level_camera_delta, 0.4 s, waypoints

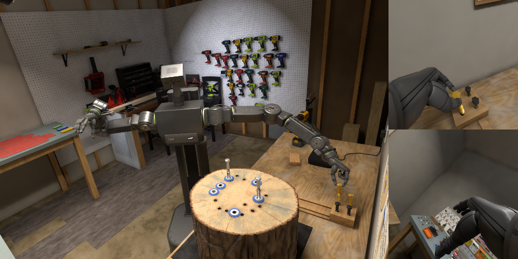R -552 375 1005, -9 77 -64, -10 -64 -76, 81, tips 13 -10 103, 18 89 104, 3 90 105, -11 90 102, -24 88 86. L 572 711 883, -24 87 -44, -79 9 60, 7, tips 12 -26 104, 13 -53 105, 6 -38 53, -8 -34 48, -18 -34 44. Base. Camera 1566, -5 38 92, 99 12 0

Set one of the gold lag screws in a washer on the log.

R500500500501501500500t500500500 L440410470500500501493t501489497i502511497m500500500r500500500l500500500 B500501500
